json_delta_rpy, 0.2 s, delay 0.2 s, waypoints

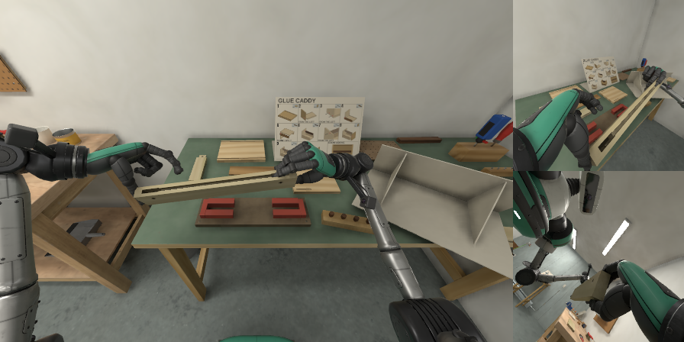R 388 -48 287, -13 94 -33, -31 27 91, 20, tips 14 27 123, 23 73 123, 6 52 118, -10 43 56, -22 42 51. L 388 198 284, -13 -69 -71, -92 36 -19, 71, tips -27 8 111, 24 -78 126, 6 -79 126, -10 -40 66, -21 -39 60. Base. Head 0 39. Camera 103 0 559, 75 0 -66, 0 -100 0

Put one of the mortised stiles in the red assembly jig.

{"right": {"position": {"x": -3.8, "y": 2.9, "z": 0.6}, "rotation": {"roll": -0.3, "pitch": 0.0, "yaw": 0.0}, "grip": 0.06, "thumb": {"thumb_x": 4.7, "thumb_y": 36.6, "thumb_z": -16.4}, "index": {"index_x": -2.6, "index_y": -25.7, "index_z": -5.4}, "middle": {"middle_x": 0.2, "middle_y": 1.0, "middle_z": 0.5}, "ring": {"ring_x": -0.1, "ring_y": 0.3, "ring_z": -0.2}, "little": {"little_x": 0.4, "little_y": 0.0, "little_z": 0.0}}, "left": {"position": {"x": -5.8, "y": 5.9, "z": -8.3}, "rotation": {"roll": 0.0, "pitch": 1.5, "yaw": 1.5}, "grip": 0.56, "thumb": {"thumb_x": 42.4, "thumb_y": -13.6, "thumb_z": 13.7}, "index": {"index_x": 0.0, "index_y": 0.7, "index_z": 0.0}, "middle": {"middle_x": 0.0, "middle_y": 2.0, "middle_z": 0.0}, "ring": {"ring_x": -0.1, "ring_y": 0.0, "ring_z": 0.2}, "little": {"little_x": 0.4, "little_y": 0.2, "little_z": 0.3}}, "base": {"forward": 0.1, "left": -0.3, "turn_left": 0.1}, "head": {"pan": 0.1, "tilt": 0.0}}
